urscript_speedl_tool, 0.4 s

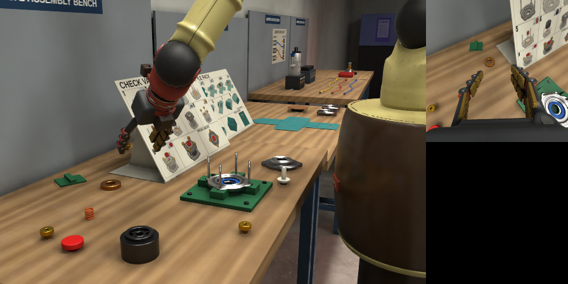R -170 249 917, -39 69 61, 83 -3 56, 72. Base. Camera 390, 0 26 97, 100 0 0

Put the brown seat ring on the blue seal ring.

speedl(in_tool([0.066, -0.052, 0.155, 0.06, -0.88, -0.18]), a=5)
rq_move(116)
set_base([0.000, 0.000, 0.000])
